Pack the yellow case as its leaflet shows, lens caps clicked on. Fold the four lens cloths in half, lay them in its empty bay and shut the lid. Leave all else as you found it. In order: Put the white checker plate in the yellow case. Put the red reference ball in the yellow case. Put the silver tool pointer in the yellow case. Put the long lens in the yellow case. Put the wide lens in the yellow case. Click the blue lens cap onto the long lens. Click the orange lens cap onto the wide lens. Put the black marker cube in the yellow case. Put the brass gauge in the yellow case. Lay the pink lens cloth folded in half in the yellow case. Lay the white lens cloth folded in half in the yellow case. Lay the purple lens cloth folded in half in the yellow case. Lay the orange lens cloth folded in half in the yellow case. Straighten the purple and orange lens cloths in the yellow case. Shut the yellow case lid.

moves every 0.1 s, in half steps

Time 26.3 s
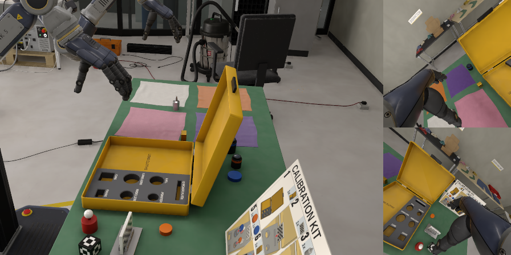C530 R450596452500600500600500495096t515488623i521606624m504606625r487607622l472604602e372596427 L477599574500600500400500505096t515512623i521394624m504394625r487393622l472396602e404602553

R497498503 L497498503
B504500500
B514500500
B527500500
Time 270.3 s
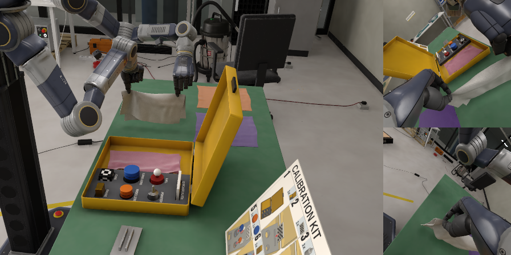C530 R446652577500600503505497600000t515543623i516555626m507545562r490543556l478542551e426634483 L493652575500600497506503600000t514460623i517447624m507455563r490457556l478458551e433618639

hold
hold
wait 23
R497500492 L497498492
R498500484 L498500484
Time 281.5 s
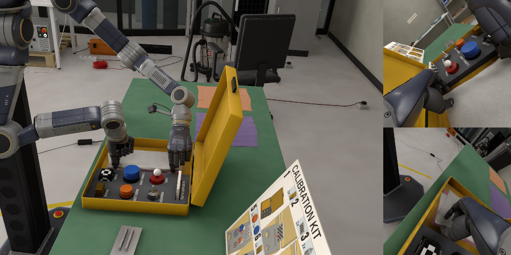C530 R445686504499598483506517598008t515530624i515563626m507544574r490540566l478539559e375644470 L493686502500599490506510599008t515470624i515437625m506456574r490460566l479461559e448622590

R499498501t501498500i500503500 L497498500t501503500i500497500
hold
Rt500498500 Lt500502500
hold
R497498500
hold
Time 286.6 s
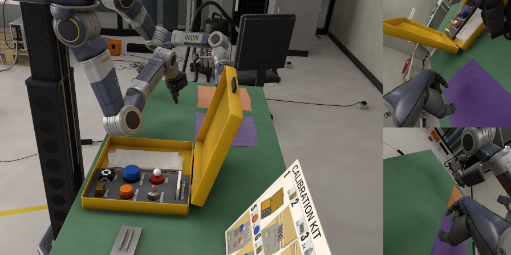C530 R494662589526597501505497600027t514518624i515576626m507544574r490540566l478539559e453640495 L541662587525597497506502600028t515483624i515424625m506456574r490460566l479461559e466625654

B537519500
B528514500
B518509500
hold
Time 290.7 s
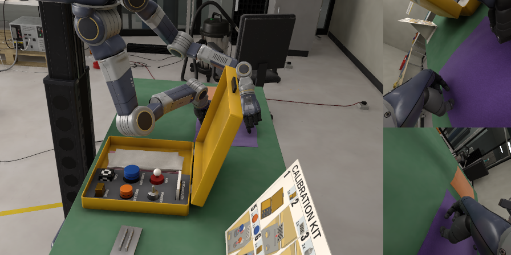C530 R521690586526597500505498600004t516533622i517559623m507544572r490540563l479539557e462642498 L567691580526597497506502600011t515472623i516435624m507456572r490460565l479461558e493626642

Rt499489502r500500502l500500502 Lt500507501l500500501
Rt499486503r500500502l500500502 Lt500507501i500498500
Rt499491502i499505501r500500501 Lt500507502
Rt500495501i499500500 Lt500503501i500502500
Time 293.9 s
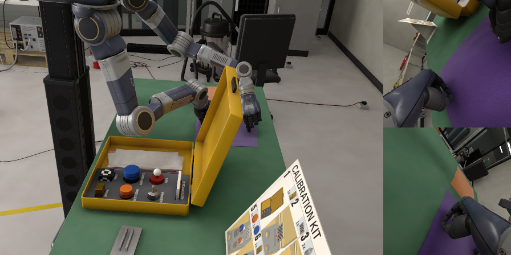C530 R521690586526597501505498600000t516541622i517553624m506544572r490540564l479539558e462642498 L567691580526597497506502600000t515460623i517447624m506456572r490460564l479461558e493626642

Rt501512495i502488495m500500497r500500497l501500497 Lt502489496i502509496m500500497r500500497l501499497
Rt502517493i503484492m500500497r500500497 Lt502487495i502512495m500500497r500500497l501500498
Rm500500497r500500497l500500498 Lt502486494i502513494m500500497l500500498
Rt502513495i502487494m500500497r499500497l500500498 Lt500503501i499496501m500500505r500500505l500501504
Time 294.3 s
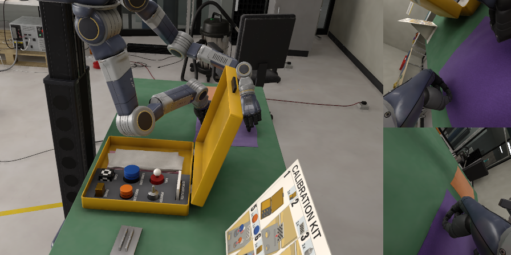C530 R521690586526597501505498600000t515543622i518552623m506544569r491540561l479539555e462642498 L567691580526597497506502600000t515458622i517448623m506456568r490460560l479460555e493626642

Rt502514494i502486494m500500497l500500498 Lt501495499i501503499m500500504r500500504l500500503
Rt500497501i499504501m500499506r500500506l500500505 Lt502488496i502510496m500499500r499499500l500499500
Rt501504499i500497499m500499505r500501505l500500504 Lt501491497i501508497m500500497r500500497l501500497
Rt501511496i500490496m500500501r500502501l500501501 Lt500505502i499497502m500500503r500500503l500501502
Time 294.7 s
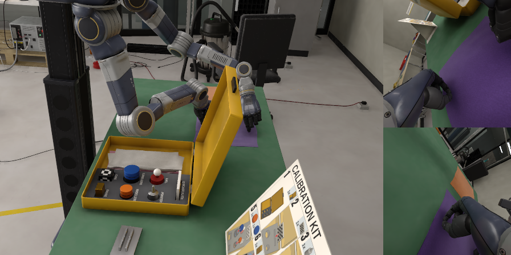C530 R521690586526597501505498600000t515542623i517554624m506543572r490540564l479539558e462642498 L567691580526597497506502600000t515457623i517447623m506456570r490460562l479460556e493626642

Rt501513495i501488495m500500497r500500497l501500497 Lt500502501i499497501m500501504r500500504
Rm500500497r500500497l501501498 Lt501497499i500502499m500501500r500499500l500500501
Rt500499502i500501502m500500505r500499504l500499504 Lt502488496i502510496m500500497r500500497l501499498
Lt503481492i503517493m500500497r500500497
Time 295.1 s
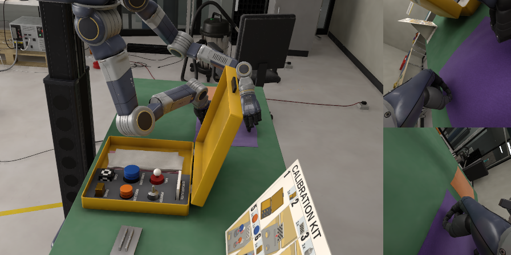C530 R521690586526597501505498600000t515542623i517553624m506543570r490540562l479539556e462642498 L567691580526597497506502600000t515458623i517447624m506457571r490459563l479461557e493626642

Ri500500501 Lt503477489i504521490m500500497r500500497l501500498
Rt500504500i500497500 Lt504476488i505522488m500500497r500500497l500500498
Rt500505500i500496500 Lt504474487i505523487m500500497l500500498
Lt505472485i505526485m500500497r500500497l500500498
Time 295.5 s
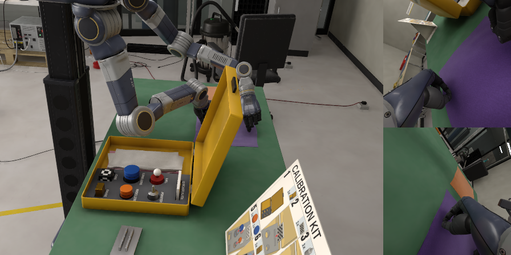C530 R521690586526597501505498600000t514542625i516554626m506543574r490540566l479539560e462642498 L567691580526597497506502600000t514456623i517448624m506457568r490460560l479460555e493626642

Rt501505499i501494498 Lt501500502i499499502m500500507r500500506l500501505
Rt502515494i503485494m500500498r500501499l500501499
Rt504528487i505473487m500500497r500500497l501500497 Lt502498501i500501501
Rt505540480i507465478m500500497l501500497 Lt502494500i501504500
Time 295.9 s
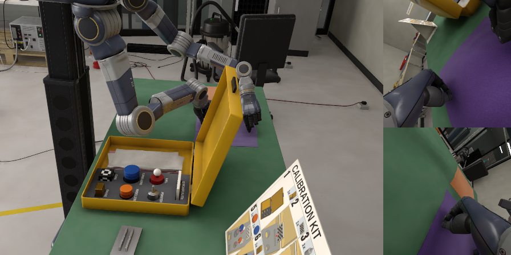C530 R520690586526597501505498600000t514542625i518549625m506543573r490540565l479539559e462642498 L567690580526597497506502600000t513458625i516447626m506457574r491460566l479461559e493626642

Rm500500497r500500497l501501497
Rt507535484i506469482m500500497r500500497l501501497 Li500505499
Rt510528486i504480487m500500497r500500497 Lt501491497i500506498
Rt511528485i505481487m500500497r500500497l500500498 Lt503477492i503519492m500500497r500500498l500499498
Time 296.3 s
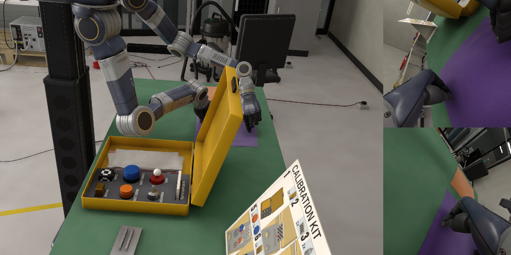C530 R521690586526597501505498600000t508552622i519538621m506546570r490540561l479540555e462642498 L567690580526597497506502600000t514458626i516447626m506456575r490460566l479461560e493626642

Rt507491503i498512505m500500497r500501498 Lt505465484i506530484r500500497l501500497
Rm500498499r499501501l500500501 Lt506459479i507535479m500500497l501500497
Rm500497501r499500504l500500503 Lm500500497r500500497l501500497
Rm500498504r500500505l500500504 Lm500500497r500500497
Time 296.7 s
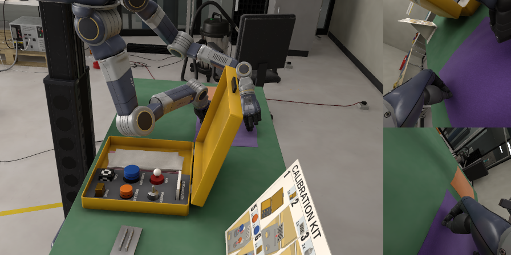C530 R521690586526597501505498600000t507548622i518543623m506545569r490541560l479540555e462642498 L567691580526597497506502600000t508452623i518455623m506455572r491460563l479461557e493626642

Rt507495502i499508503m500499504l500499503 Lt511469483i505523484m500500497l500500498
Rr500500502l500499502 Li505522485m500500497r499500497l500500498
Rm500500502r500500502 Lt511471484m500500497l500499498
Ri500508503l500500501 Lt507510503i498489505m500502499r499499499l500499499
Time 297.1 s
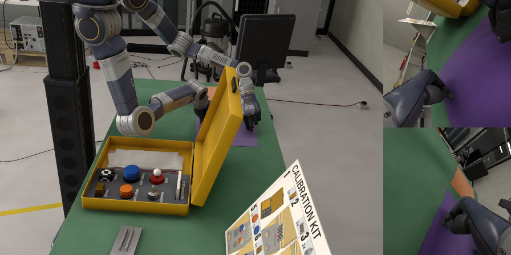C530 R521690586526597501505498600000t507548622i518543623m506543573r490540565l478539558e462642498 L567691580526597497506502600000t508447621i519461621m506453570r490460559l479461554e493626642

Rt506495502m500500501 Lm500503501r500499503l500500502
Rm500500501 Lm500504502r500500505l500501504
Lt508488495i502509495m500500497r500499498l500499499
R499496499t505494502i501509503 L497496500t508490496i502508496m500499497r500499497l501500498
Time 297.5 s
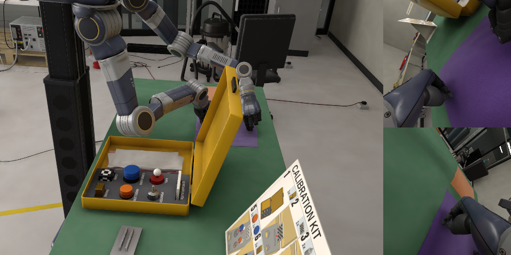C530 R521690586526597501505498600000t508548622i519543623m506543574r490540566l478539559e462642498 L567691580526597497506502600000t507451622i518459622m506456570r490459562l478460555e493626642

R497492497t505492502i501511504 L497490503t507499499i501498500m501500500r500500499l501500500
R497492497t504490502i500511503 L497490503t506512503i499485504m500502504r500500504l501501504
R497496497t504486502i500517503 Lt505518504i499479505m500501503r500501504
Ri499513502 Li499480505m500500502l500500502
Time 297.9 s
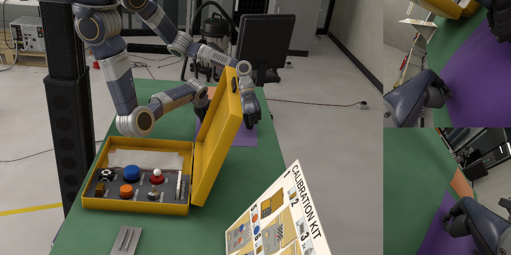C530 R520689586526597501505498600000t511538624i519553626m506543574r490540566l478539559e462642498 L567689580526597497506502600000t508454621i519454622m506456571r490459563l479461557e492626643

Ri499510501 Lm500501503r500500502l500500502
Rt501498500i499507500 Lm500501503r500500502
Ri499506500 L497498500t501501500i499499500r500500502l500500502
Rt501500500i498505499
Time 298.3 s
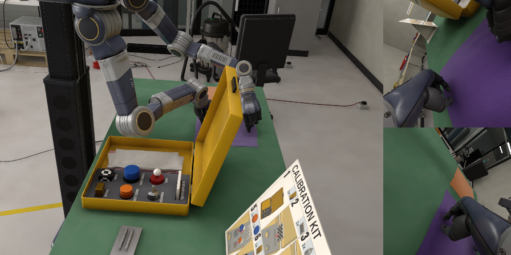C530 R521689586526597501505498600003t513533624i518558627m506543574r490540566l478539559e462642498 L567690580526597497506502600004t513467625i518440625m506457574r490460565l479461559e492626643

Rt501500500 L497498500t501500500i499500500r500500501
Ri499501498 Li499500500
Ri499500499
Rt501497500i498502499 L499498499t501503500i498497500
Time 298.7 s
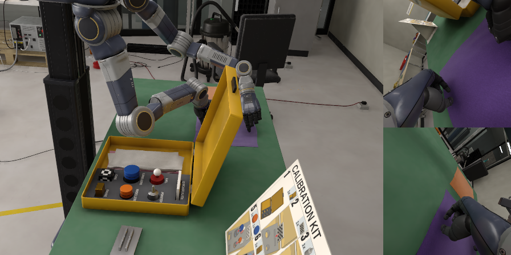C530 R521689586526597501505498600004t514533624i516561626m506544574r490540566l478539559e462642498 L567689581526597497506502600004t514467625i516439625m506457574r490460566l479461560e492626643

hold
Ri499502500 Li499498500
hold
Rt501497500i500504500 Lt501503500i500497500
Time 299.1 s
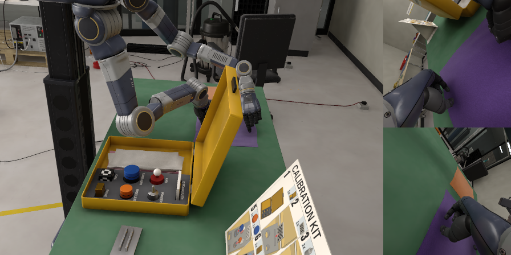C530 R521689586526597501505498600008t515530624i515563625m506544574r490540566l478539559e462642498 L567689580526597497506502600008t515470625i515437625m506457575r490460566l479461560e492626643

hold
Li500497500
Lt500501500
Rt500497500i500504500 Lt500504500i500496500
hold
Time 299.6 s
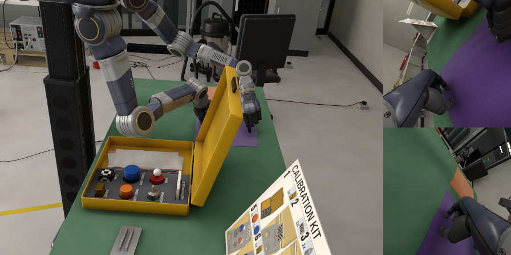C530 R521689586526597501505498600014t515527624i515567625m506544574r490540566l478539559e462642498 L567689580526597497506502600013t515473625i515433625m506457575r490460566l479461560e492626643

hold
Lt500501500
Rt500496500i500503500 Lt500503500i500497500
hold
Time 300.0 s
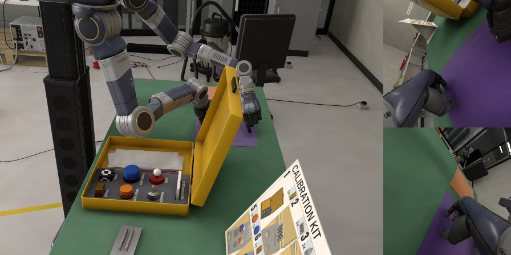C530 R521689586526597501505498600019t515523624i516571625m506544574r490540566l478539559e462642498 L567689580526597497506502600019t515477625i516429625m506457575r490460566l479461560e492626643

hold
Ri499501500
Rt500497500i499503500 Lt500503500i499496500
Lt500503500
hold
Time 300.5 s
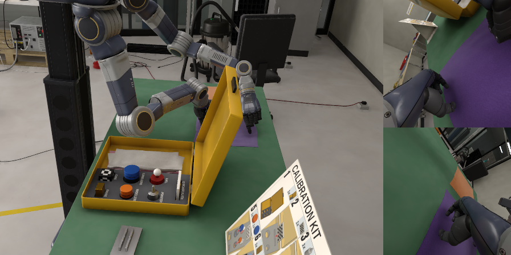C530 R521689586526597501505498600024t515520624i515574625m506544574r490540566l478539559e462642498 L567689580526597497506502600023t515480625i515426625m506457575r490460566l479461560e492626643

Ri500501500
Rt500496500i500503500 Lt500504500i500497500
Ri500503500
hold
hold
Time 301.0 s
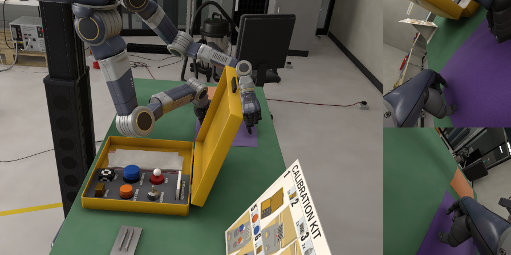C530 R521689586526597501505498600030t515515624i515578625m506544574r490540566l478539559e462642498 L567689580526597497506502600030t515485625i515422625m506457575r490460566l479461560e492626643

Rt500497500i500504500 Lt500503500i500497500
hold
hold
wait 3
R499500499 L497500500
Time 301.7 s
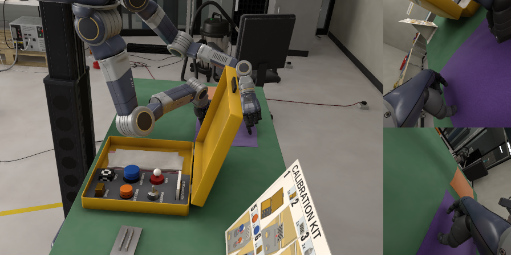C530 R521689586526597501505498600035t515513624i515581625m506544574r490540566l478539559e462642498 L567689580526597497506502600034t515487625i515419625m506457575r490460566l479461560e492626643

R499502499 L497502500
R497504500 L499504499
R497506500 L499504499
L499502499
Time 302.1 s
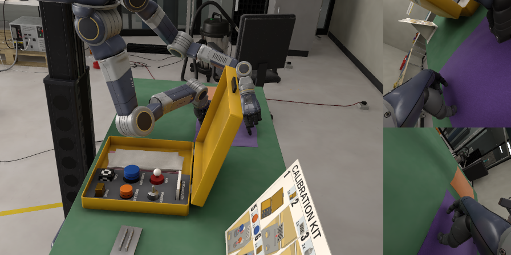C530 R521690586526597501505498600035t515513624i515581625m506544574r490540566l478539559e462642498 L567690580526597497506502600034t515487625i515419625m506457575r490460566l479461560e492626643

L497504500
R499504499t501499501 Lt501501500
hold
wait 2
Rt501501500i500498500 Lt501500500i500501500
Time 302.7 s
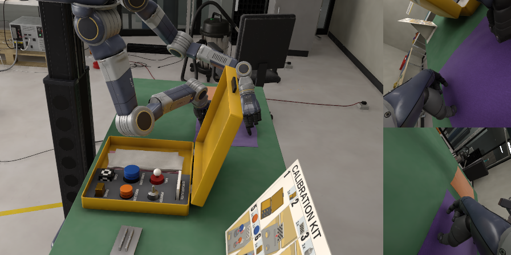C530 R520690586526596500505498600035t514513625i515581625m506544574r490540566l478539559e462642498 L567690580526597497506501600034t514487624i515419625m506457575r490460566l479461560e492626642

Rt501504500i500495500 Lt501495500i500505500m500500499r500500499l500500499
Rt501511499i501489499m500500497r500500498l501501498 Lt501490499i501510499m500500497r500500497l500500497
Rt502520497i502481497r500500497 Lt502481498i502517498l501500497
Rt502525496i502480496m500500497r500500497l501501497 Lt502477496i502518496m500500497r500500497l501499497
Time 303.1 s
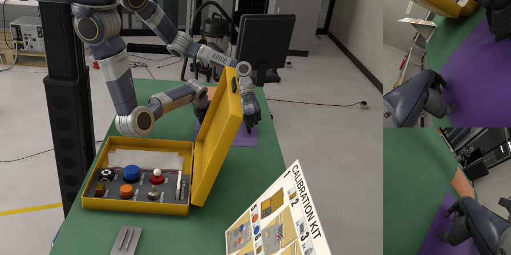C530 R520690585526596500505499600024t514518624i516569624m506544572r490540564l479540558e462642498 L567690581526597497506501600023t514481624i516430624m506457572r490460563l479461557e492626642

Rt501500500i499506501m500500502r500500502l500500502 Lt501501501i499494501m500500502r500500502l500500502
Rt501490502r500500502l500500502 Lt501510502r500500502l500500502
Rt501484502 Lt500515502l500501502
Rt501486502i499505501m500500501r500500501l500499501 Lt501514501r500500502l500500501
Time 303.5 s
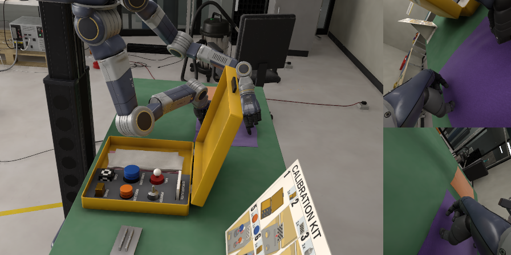C530 R521690586526596501505498600020t514524624i515574625m506543573r490540565l479540559e462642498 L567690580526597497506502600021t514477624i515425625m506457574r490460565l479461559e492626642

Rt502487501 Lt501512501
Rt502489501 Lt502509501r500500501
Rt502492501i500498500 Lt501499501i500502500
Lt502491499i501507499m500500499r500500498l501500499
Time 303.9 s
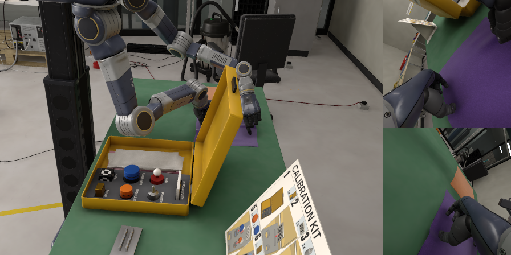C530 R520690586526596501505498600027t514518624i515576626m506543574r490540566l479539560e462642498 L567690580526597497506502600027t514482624i515425625m506457574r490460566l478461559e492626642

Rt502495501 Lt501485498i501512498m500500497r500500497l501500497
Rt503495501 Lt501499500i500499500m500500501r500500501l500500501
Rt502500501i500497500 Lt501500500i499497501r500500502
Rt502505499i501494499 Lt501503501l500500502
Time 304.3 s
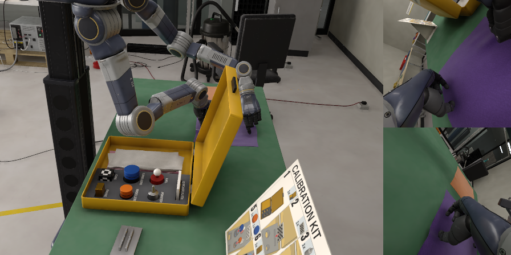C530 R520690586526596500505498600025t514518625i515573626m506543574r490540566l479539560e462642498 L567690581526597497506502600020t514477624i515428625m506457574r490460566l479461560e492626642

Rt502514497i502486497m500500498r500500497l500501498 Lt502503501
Rt502520495i502480495m500500497l501500497
Rt502516497i501487497m500500497r500500497l501501497
Rt500493502i498512503m500500502r500500502l500500502
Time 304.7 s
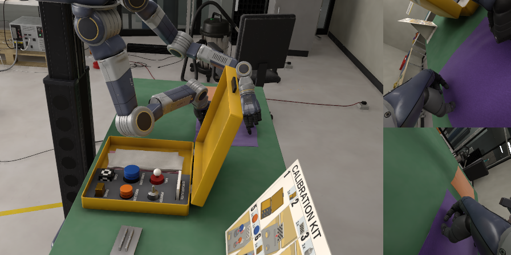C530 R521691586526597500505498600000t516535621i517555622m506543571r490540563l479540557e462642498 L567690580526597497506501600021t514478624i515428625m506457574r490460566l479461560e492626642

Rt499485504i498517504m500500502r500500502l500500502
Rt499483503m500500502
Rt500488502m500500501r500500501l500500501 Lt502499500i500502500
Rt501489502i499500500 Lt501496499i500505499m500500499r500500499l500500499
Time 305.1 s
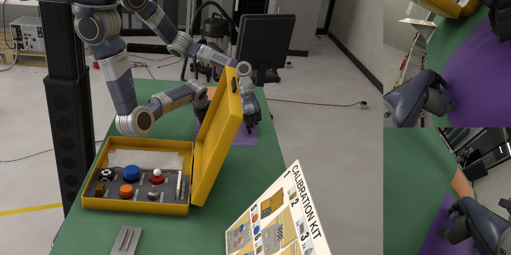C530 R520690586526597501505498600018t514524624i515572626m506543574r490540566l479539559e462642498 L567690581526597497506502600019t514477624i515429625m506457574r490460566l479461560e492626642

Ri500498500 Lt501491498i501509498m500500497r500500497l500500498
Lt502487497i502511497m500500497l501500497
Rt502492501i500499500 Lt502489498i501508499m500500497r500500497
Lt501505502i499494502m500500502r500500502l500500502
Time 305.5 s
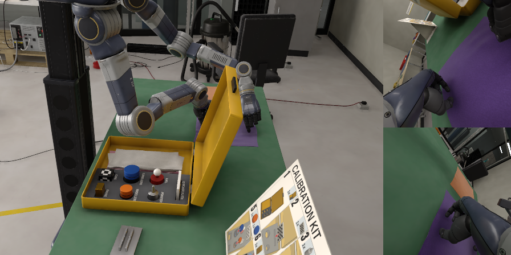C530 R520690586526597501505498600018t514523625i515570626m506543574r490540566l479539560e462642498 L567691581526597497506502600004t515467622i517439623m506457571r490460563l479461557e492626642

Lt500511503m500500502r500500502l500500502
R500504494 L499500499t500512502i499492501m500500502
R500498494t502492501 L499496501t500512502m500499502r500500501l500500501
R498492496t502490501i500502500 L499490501t501512501i500498500
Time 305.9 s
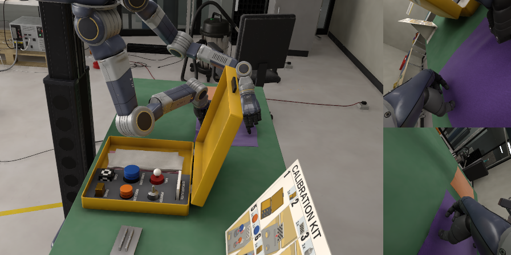C530 R520690586526597500505498600024t516518625i515570626m506543574r490540566l479539560e462642498 L567690580526597497506502600021t515479625i515430625m506456574r490460566l479461559e492626642

R497492497t502493500 L500488500t501510500i500497500m500500501
R494496497t500501499i500503500 L501492501t500502499
R493498499t499503499i500503500 Li500496500
R493498499t499502499i500504500 L500498500t500499500i500495500
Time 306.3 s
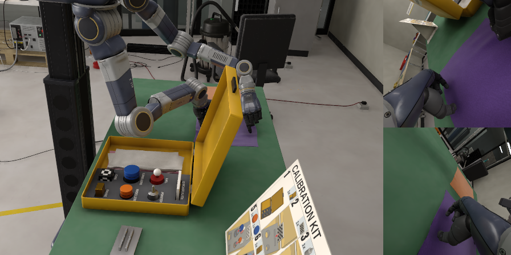C530 R520689585526597501505498600027t516517625i515574626m506543574r490540566l479539560e461642498 L568689581526597497506502600027t515483624i515426625m506457575r490460566l479461560e492626643

R494498497t499499500i500504500 L501498501t500501500
R494500497i500503500 L501498501t500502500i500496500
R493500499t500497500i500504500 L501498501t500503500i500496500
R493500499t500498500 Lt500503500
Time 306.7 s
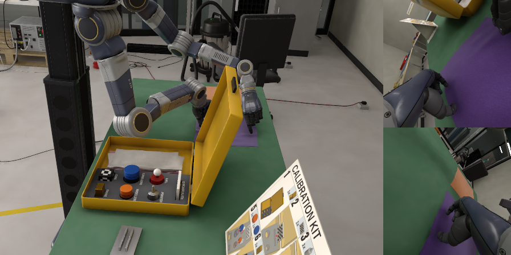C530 R519689585526597501505498600031t515515625i515578626m506543574r490540566l479539560e460642498 L568689581526597497506502600031t515485624i515421625m506457574r490460566l479461560e493625643

R493500496t500495500i500505500 L500500500t500504500i500496500
Rt500497500i500502500 L501500501
R497498497t500495500i500505500 Lt500505500i500495500
L499498499
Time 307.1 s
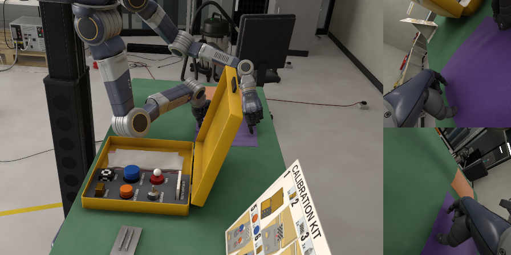C530 R518689585526597501505498600037t515511625i515583626m506543574r490540566l479539560e459643498 L569689582526597497506502600038t515489624i515417625m506457574r490460566l479461560e493625642

hold
R497500500
R497502500 L497502500
R497504500 L497504500
L499504499
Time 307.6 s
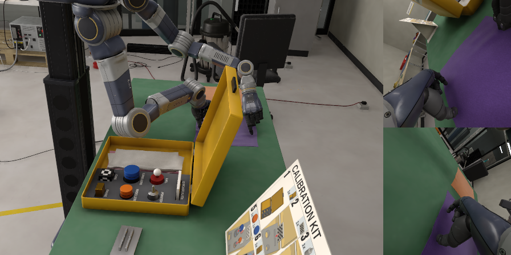C530 R518689585526597501505498600041t515509625i515585626m506543574r490540566l479539560e459643498 L569689582526597497506502600041t515492624i515414625m506457574r490460566l479461560e493625642

R499502499 L499504499
R499502499
R497502497
L497500500
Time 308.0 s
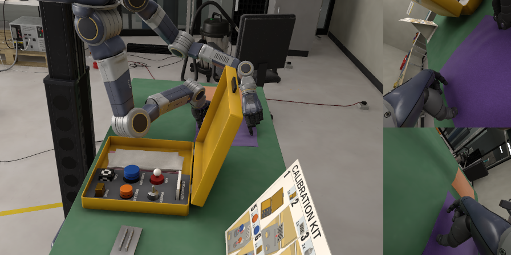C530 R518690585526597501505498600041t515509625i515585626m506543574r490540566l479539560e459643498 L569690581526597497506502600041t515492624i515414625m506457574r490460566l479461560e493625642

hold
Rt500499500
hold
Rt501500500i500499500 Lt500499500i499501500
Rt501504500i500496500
Rt501509500i501491500m500500498r500500498l500500498 Lt500497500i500503500
Rt501517498i501485498m500500497r500500497l501500497 Lt501495500i501505500m500500499l500500499
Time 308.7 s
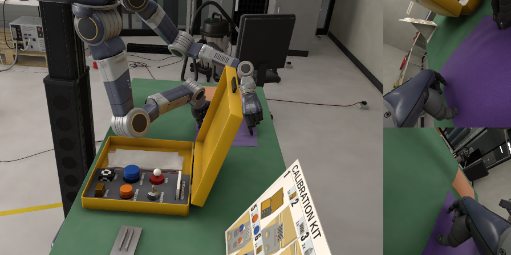C530 R518690585526597500505498600037t515511625i515581626m506543573r490540565l479539559e459643498 L569690582526597497506502600040t515491624i515416625m506457574r490460566l479461560e493625642

R499500501t501500500i500502500m500500501r500500501l500500501 Lt501489500i501510500m500500497r500500498l500500498
Rt500496500i499506500l500500502 Lt501484499i501514499r500500497l501500497
Rt500491500 Lt501500500i499498500m500500501r500500501l500500501
Rt500493500 L497500497t500505500i499493500l500500502
